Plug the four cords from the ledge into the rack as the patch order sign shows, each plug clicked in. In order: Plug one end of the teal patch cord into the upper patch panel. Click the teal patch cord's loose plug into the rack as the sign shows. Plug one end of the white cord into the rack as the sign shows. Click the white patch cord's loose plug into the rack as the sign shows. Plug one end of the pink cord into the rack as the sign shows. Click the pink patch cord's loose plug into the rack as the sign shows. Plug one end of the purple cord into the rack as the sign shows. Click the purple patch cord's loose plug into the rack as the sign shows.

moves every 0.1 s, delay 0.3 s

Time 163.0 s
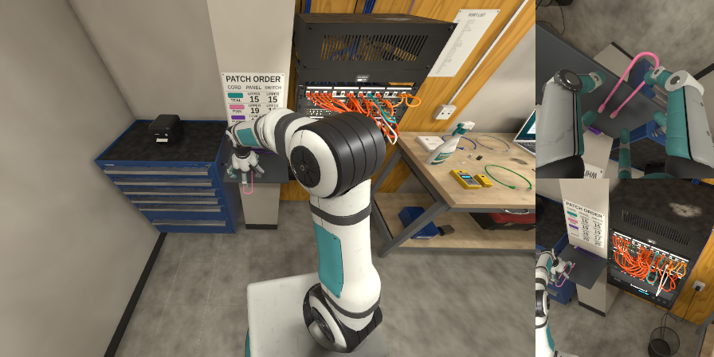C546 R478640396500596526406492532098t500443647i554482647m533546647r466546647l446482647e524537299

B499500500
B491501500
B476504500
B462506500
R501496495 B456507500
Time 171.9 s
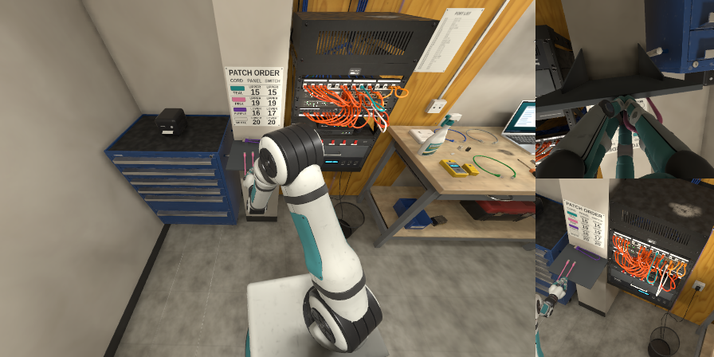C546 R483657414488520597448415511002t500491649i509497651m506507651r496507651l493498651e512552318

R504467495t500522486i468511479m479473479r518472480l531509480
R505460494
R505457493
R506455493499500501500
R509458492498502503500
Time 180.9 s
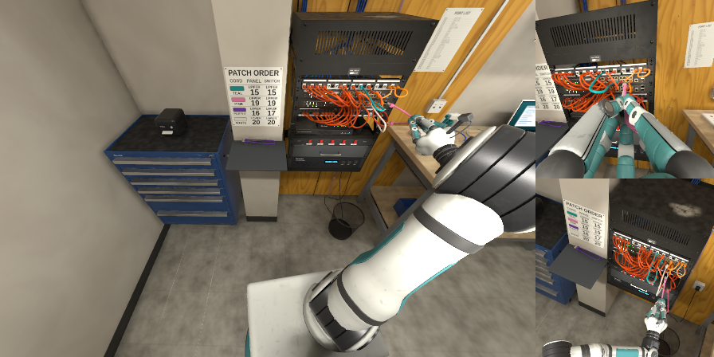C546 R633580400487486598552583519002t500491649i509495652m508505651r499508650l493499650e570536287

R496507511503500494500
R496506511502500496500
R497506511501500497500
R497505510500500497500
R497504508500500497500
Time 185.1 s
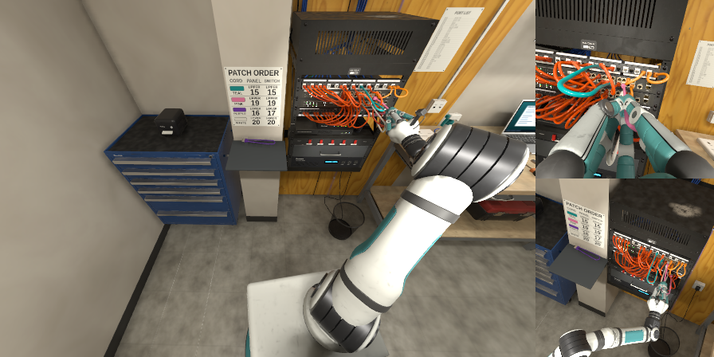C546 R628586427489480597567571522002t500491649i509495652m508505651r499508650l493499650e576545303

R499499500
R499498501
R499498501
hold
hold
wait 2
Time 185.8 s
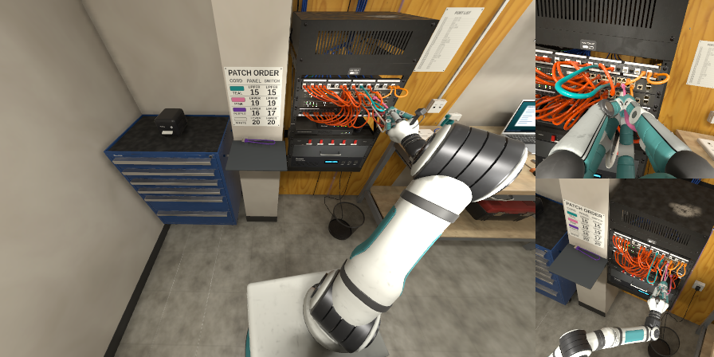C546 R628586428489480597567571522002t500491649i509495652m508505651r499508650l493499650e576545303

hold
R499500499
hold
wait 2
R499499499
hold
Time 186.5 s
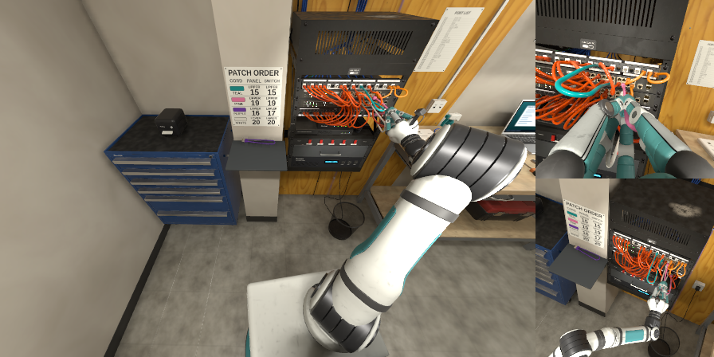C546 R628586428489480597567571522002t500491649i509495652m508505651r499508650l493499650e576545303

hold
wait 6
R499499498
hold
hold
hold
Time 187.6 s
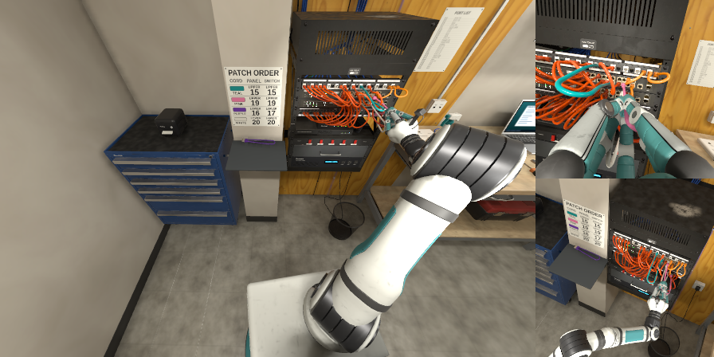C546 R628586428489480597567571522002t500491649i509495652m508505651r499508650l493499650e576545304

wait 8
R500498499
hold
hold
R499499499
hold
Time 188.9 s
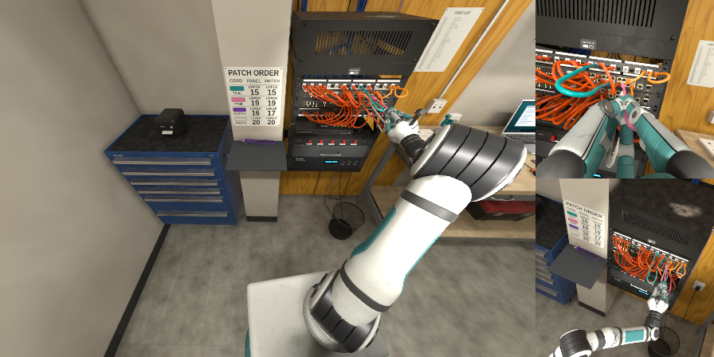C546 R628586428489480597567571522002t500491649i509495652m508505651r499508650l493499650e576545303

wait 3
R499498498500501500500
R498498498500502500500
R497498499500502500500
R496499499500503500500
R495498499500503500500
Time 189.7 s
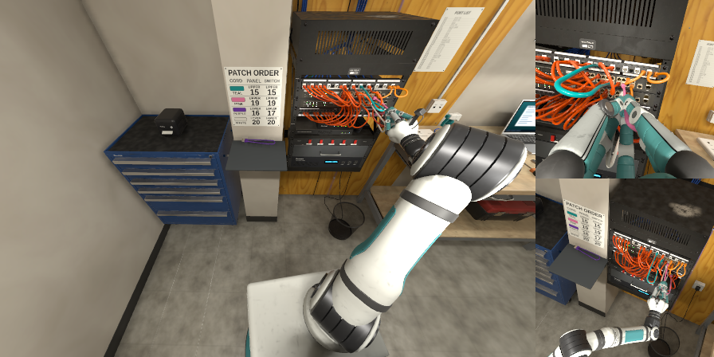C546 R628586428490480597567571522002t500491649i509495652m508505651r499508650l493499650e576545303

R495498499500502500500
R496498500500503500500
R496499500
hold
hold
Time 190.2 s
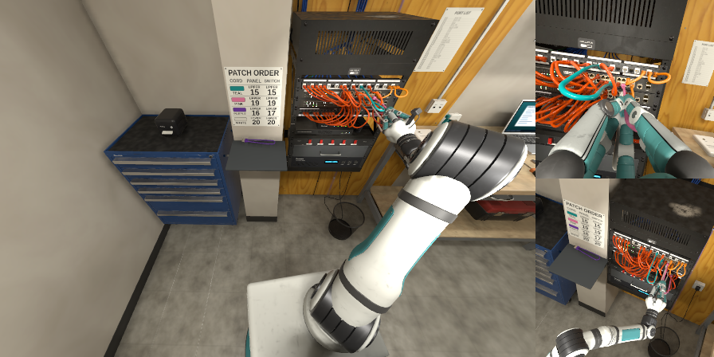C546 R627586428495480598568571518002t500491649i509495652m508505651r499508650l493499650e574543302

hold
hold
hold
R498498500500502500500
R496498501
R495497502500502500500
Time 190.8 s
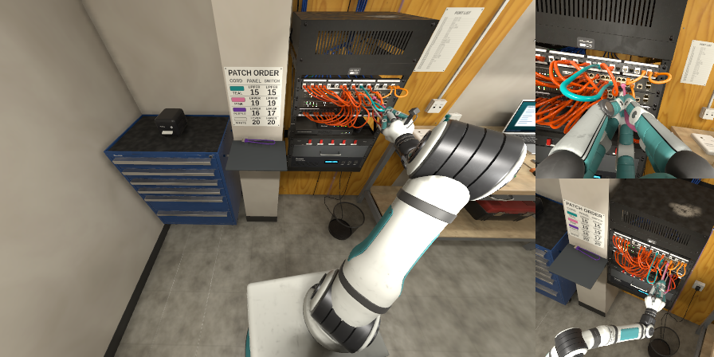C546 R626586428496480598568571517002t500491649i509495652m508505651r499508650l493499650e573543302

R496497502500502500500
R496498502500502499500
R498499502
R499499502
R499499502
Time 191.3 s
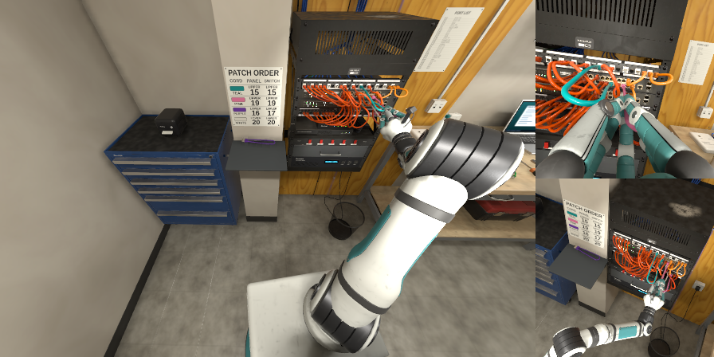C546 R625586430499480598569571515002t500491649i509495652m508505651r499508650l493499650e571542302

hold
hold
Rt500526483i463514474m474471474r519469476l535510475
Rt500522486i468513479m477475479r516473480l530508480
Rt500525483i463514474m474471474r518469476l535510475
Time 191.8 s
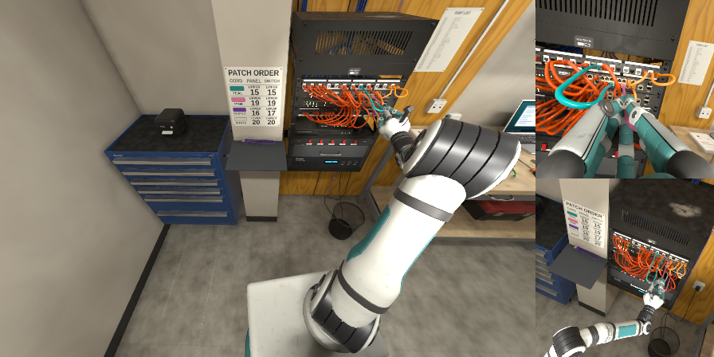C546 R624586431500481598569571514002t500491649i509495652m508505651r499508650l493499650e571542303

Rt500529480i458515468m471467468r521465470l539511470
Rt500531477i455517463m469463463r524461465l543512465
Rt500534474i451518457m467460457r526458459l547513459
Rt500535473i450518456m466460456r526458457l548514457
R500498498t500524482i462514470m474470471r519468472l535510472
R500498497t500503493i488506488m489491488r503489489l510502489
R501499493t500488498i512498496m504512496r488510497l486494497
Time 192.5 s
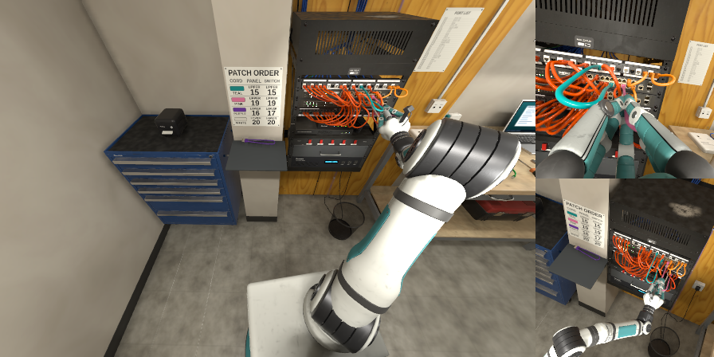C546 R624586431500481598570571514001t500491649i509495652m508505651r499508650l494499650e571542303

R502500488t500483499i519497496m509518497r484516498l479492498
R503500479500500500500t500483500i518497495m508518495r485515496l480492496
R503501476t500490500i510498499r492508499l490496499
R503501476t500499500i502499500m501503500r498501500l498499500
R504502475i498500501m499499501r501499501l502500501
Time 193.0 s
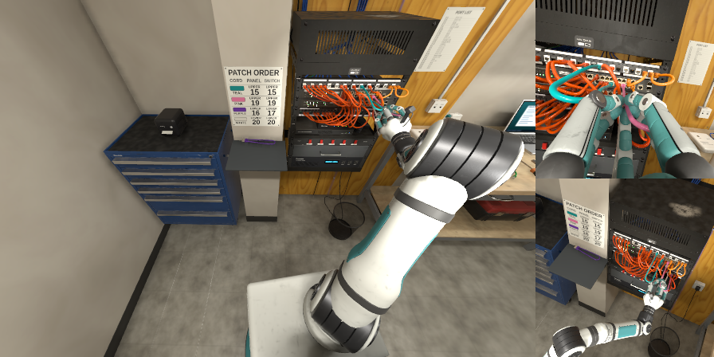C547 R625586429500481598570570514017t500482646i516494647m510512647r492513647l485496647e570542301

R505502471m499497502l502501501
R505502468t500501500
R505502467
R505502468
R504502475
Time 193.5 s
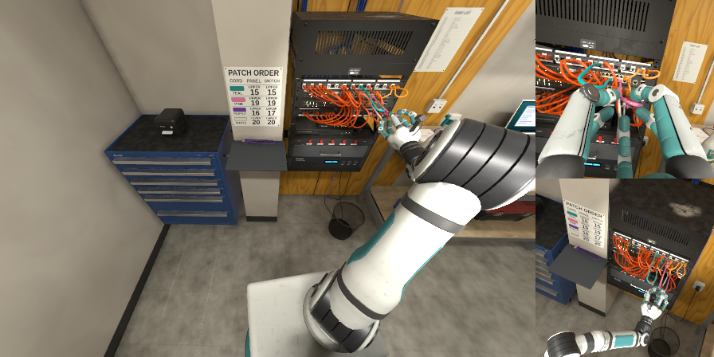C546 R627587415500481598570571514035t500475647i524492646m515521646r485520646l476492646e569539295

R502500483
R501500491
hold
hold
hold
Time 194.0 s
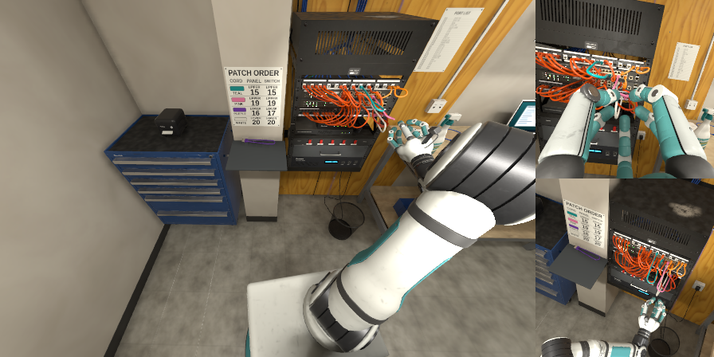C546 R629588401500481598570571514034t500475647i523492646m515520647r485520646l477493647e568536289

hold
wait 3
R507498503495496497500t500498500i502499500m501502500r499502500l498499500
R516496508490492494500
R524494511486489491500r499501500
R529492513483486489500
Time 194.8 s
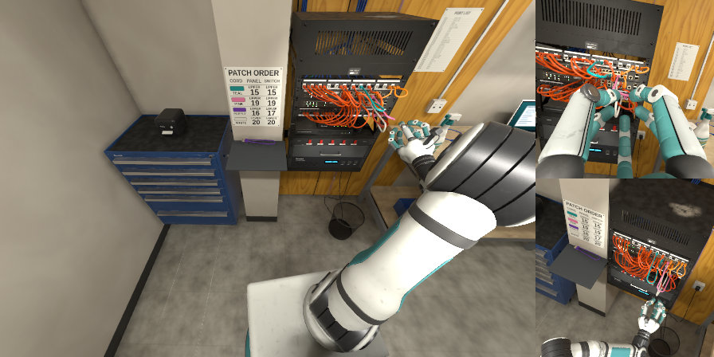C546 R629588401499482598570570514034t500475647i523492646m515520647r485520646l477493647e568536289

R529492516481485488500
R525494519482486489500
R516497527484488490500
R507499534485489490500
R501500536487490491500
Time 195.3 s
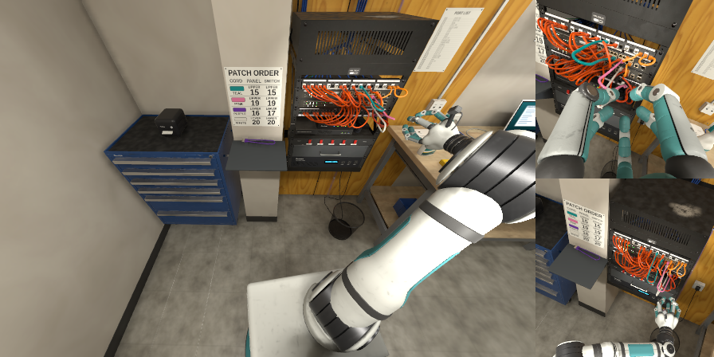C546 R643586408475513596579560512037t500473647i525492646m516522647r484522646l475492647e578541293

R499500535489491492500
R496502529492494494500
R489505522496497496500
R484506517
R482506514
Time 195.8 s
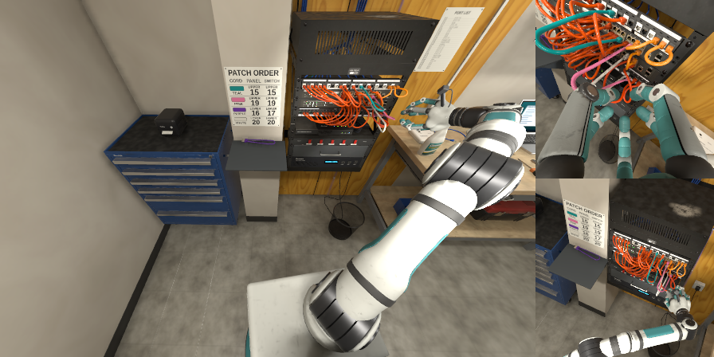C547 R645588426461542582585550514037t500473647i525492646m516522647r484522646l475492647e591556307

R484507512500500500500
R487506509
R490505507
R492502505
R495501502
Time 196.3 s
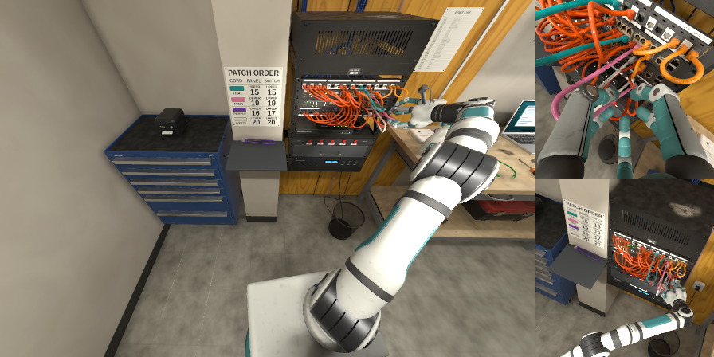C547 R638593435461545581586549515037t500473647i525492646m516522647r484522646l475492647e590560313

hold
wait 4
R498498498
hold
hold
hold
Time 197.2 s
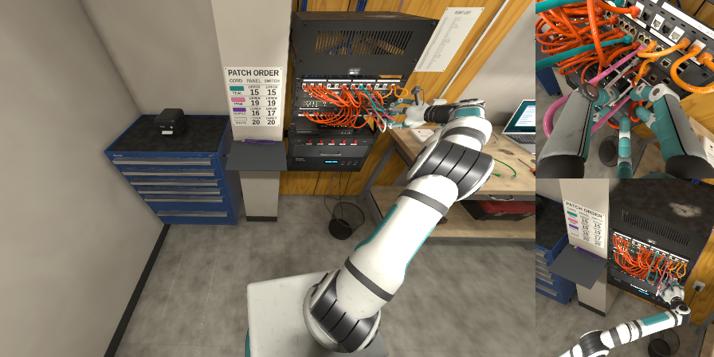C547 R635594437461544581586549515037t500473647i525492646m516522647r484522646l475492647e589560314

Rt500503500i497501500m498497500r502498500l504501500
Rt500505500i496502500m497496500r503497500l505502500
Rt500505500m497495500r503497500l505502500
Rt500505500i496502500m497495500r503496500l506502500
Rt500505500i496501500m497495500r502496500l506502500
Rt500505500i496501500m496495500r502496500l506502500
Rt500505500i495501500m496495499r503496500l506502499
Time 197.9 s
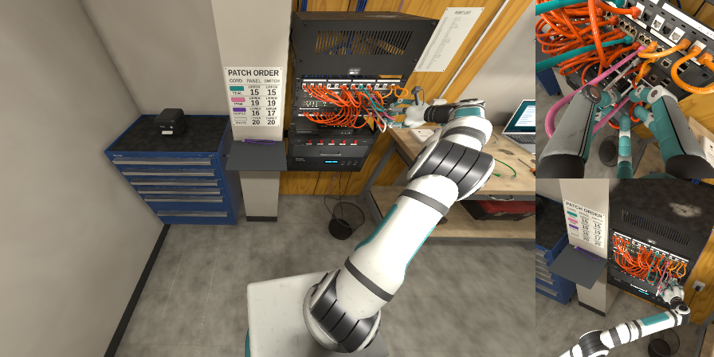C547 R635594437461544581586549515030t500478647i522493646m513519647r486519646l479493647e588559314

Rt500505500i495501500m496495499r503496500l506502499
Rt500505500i495502500m496495500r503496500l506502500
Rt500505500i495502500r503496500l506501499
Rt500506499i495502500m497496500r503496500l507501499
Rt500507499i495502500m496494501r503495500l504500498
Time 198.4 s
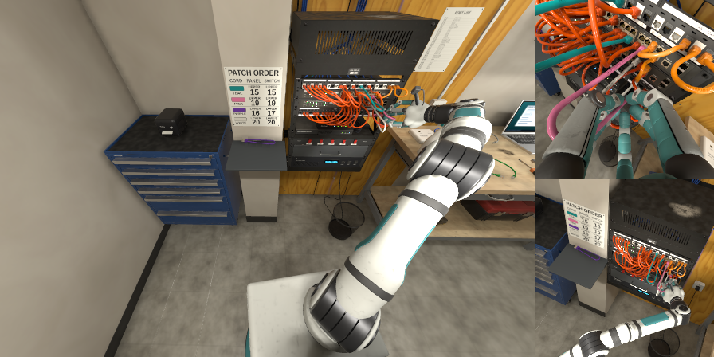C547 R635594437461544581586549515015t500485647i516495647m508512647r490514647l485496647e588559314

Rt500508498i494502499m496494501r504495499
Rt500503498i492503500m495493499r505494499
Ri491503500m495492497r506492500l504498498
Ri490503499r506492499
Ri490504497m495493497r507491498
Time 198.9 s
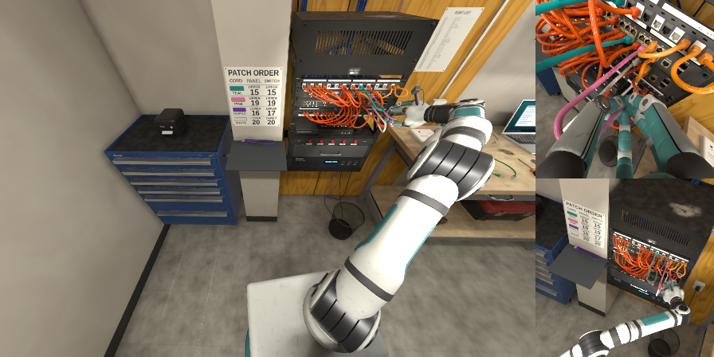C547 R635594437461544581586549515006t500489648i512496648m505508650r492511648l486499648e588559314

Ri490505496
Rt500515491i476509485m486482486r516481485l520505488
Rt500527481i460515467m476467468r526467467l535510472
Rt500534472i451518449m471459450r532459449l543512457
Rm471460452r532459450l542511459
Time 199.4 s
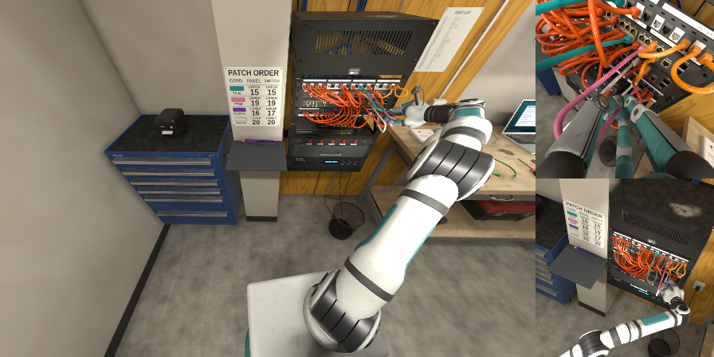C547 R635594437461544581586549515004t500487648i509495652m505506651r493507652l486497648e588559314

Rt500533474i453517451
hold
hold
hold
hold
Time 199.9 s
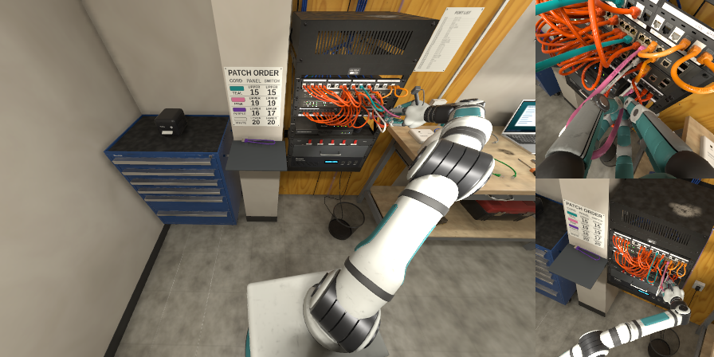C547 R635594437461544581586549515001t500489647i506496650m503505650r494506651l489498646e588559314

hold
hold
hold
hold
hold
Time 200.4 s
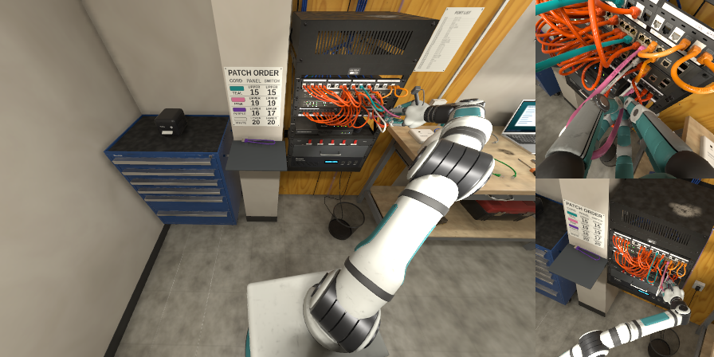C547 R635594437461544581586549515000t500489647i506496650m503505650r494506651l489498646e588559314

R499497494501505502500
R499495489502510504500
R498491483503515505500t500532474
R499491480503518507500
R499491477504517507500
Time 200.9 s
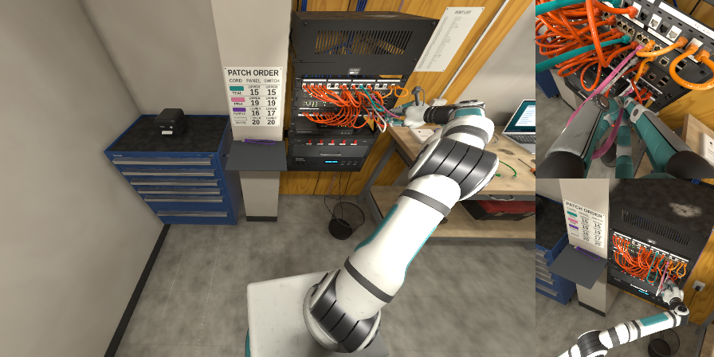C547 R635594436464543583586551511000t500489647i506496650m503505650r494506651l489498646e587558312

R499492475506514505500
R498491473508509502500
R497491471509505500500
R497490472510504500500
R496487475510503501500
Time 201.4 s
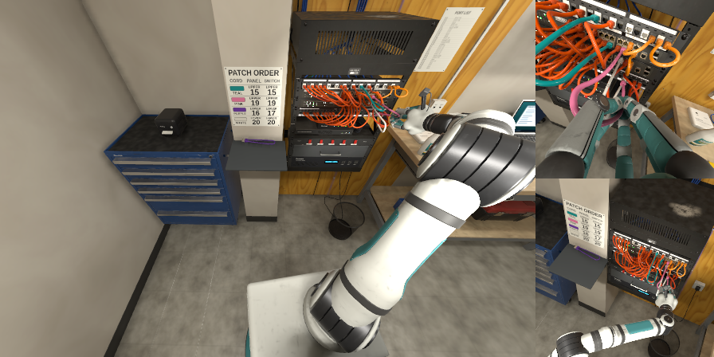C547 R636589426486532594580560492000t500489647i506496650m503505650r494506651l489498646e575543299

R493480483511501505500
R492475492511500509500
R492476499510500513500
R492479505507499517500
R492484511504499522500
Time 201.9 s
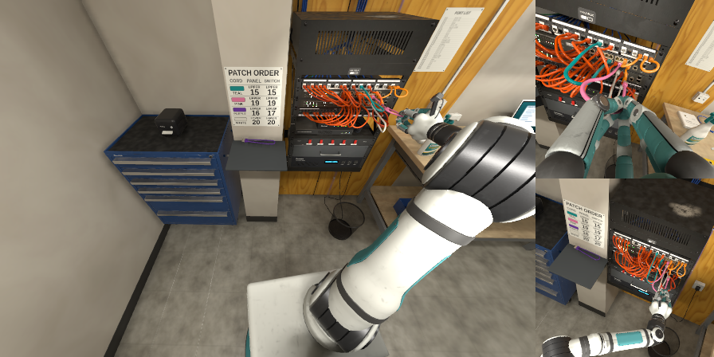C546 R634581415491513599576565498001t500489647i506496650m503505650r494506651l489498646e568537290

R492489516501499525500
R493493515500498523500m471460452
R495495511499498517500
R497496505499499510500
hold
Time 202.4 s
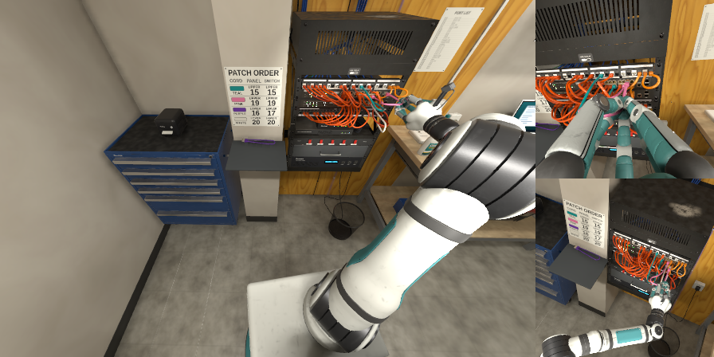C546 R630573420489501599548588504001t500489647i506496650m503505650r494506651l489498646e568537291

hold
hold
R499499499
R499499499501499499500
R499501503502498498500
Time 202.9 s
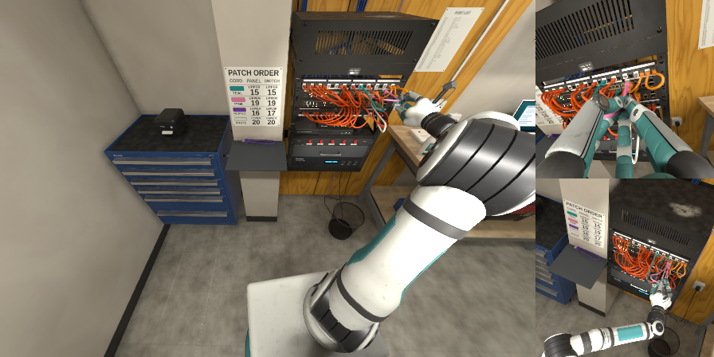C546 R629572423488501599536593504001t500489647i506496650m503505650r494506651l489498646e568537293

R499502507504496497500
R499503511505494496500
R500503513505494496500
R500503512504495497500
R500502510503496498500
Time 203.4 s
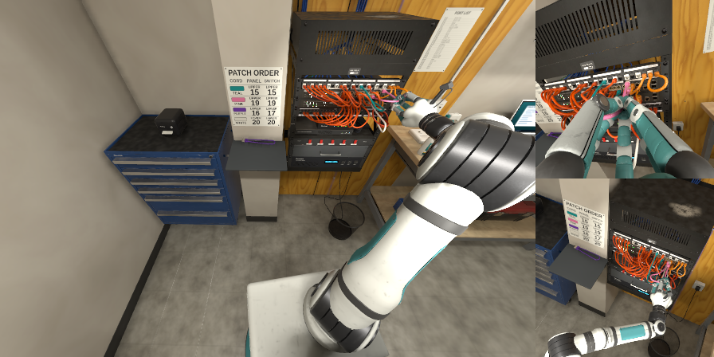C546 R629573426484497599540591509000t500489647i506496650m503505650r494506651l489498646e570539295

R500500505
hold
hold
hold
hold
